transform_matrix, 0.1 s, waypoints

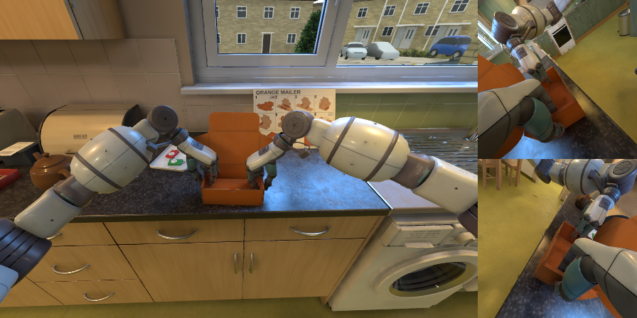R 718 -79 41, 0 -9 -100, 7 99 -9, 0, tips 21 44 153, 24 70 154, 9 57 77. L 736 121 51, 1 0 -100, 5 100 0, 1, tips 21 -43 153, 24 -75 155, 9 -54 91. Base. Head 0 34. Camera 226 1 489, 83 0 -56, 0 -100 0
right matrix: -0.998 0.068 0.001 0.718 0.068 0.994 -0.090 -0.079 -0.007 -0.089 -0.996 0.041; gripper: 0.000; thumb: 0.021 0.044 0.153; index: 0.024 0.070 0.154; middle: 0.009 0.057 0.077
left matrix: -0.999 0.052 0.011 0.736 0.052 0.999 -0.004 0.121 -0.011 -0.004 -1.000 0.051; gripper: 0.001; thumb: 0.021 -0.043 0.153; index: 0.024 -0.075 0.155; middle: 0.009 -0.054 0.091
base: 0.000 0.000 0.000
head: -0.001 0.593

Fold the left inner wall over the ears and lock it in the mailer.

right matrix: -0.997 0.072 -0.010 0.718 0.073 0.992 -0.099 -0.081 0.003 -0.100 -0.995 0.034; thumb: 0.022 0.051 0.151; index: 0.025 0.067 0.153; middle: 0.009 0.056 0.079
left matrix: -0.998 0.058 0.005 0.737 0.058 0.998 0.004 0.121 -0.004 0.004 -1.000 0.038; gripper: 0.000; thumb: 0.021 -0.048 0.153; index: 0.024 -0.071 0.155; middle: 0.009 -0.055 0.093
head: -0.003 0.593
